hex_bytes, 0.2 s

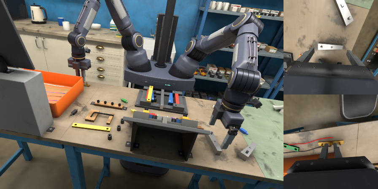R -307 447 837, 0 100 0, 98 0 -19, 18. L 333 417 443, 0 100 0, -2 0 -100, 110. Base. Camera 487, 5 52 85, 100 -10 0

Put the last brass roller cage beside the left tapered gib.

801803893800800800D56800800800800800800001800800800
